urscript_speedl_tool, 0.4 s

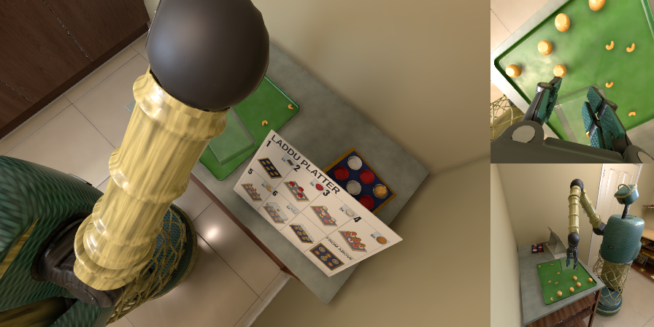R -119 792 511, 1 100 1, 100 -1 -9, 48. Base. Camera 930, 4 96 28, 100 -4 0

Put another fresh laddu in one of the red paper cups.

speedl(in_tool([0.036, -0.087, 0.137, 0.01, -0.01, -0.03]), a=5)
rq_move(146)
set_base([0.000, 0.000, 0.000])
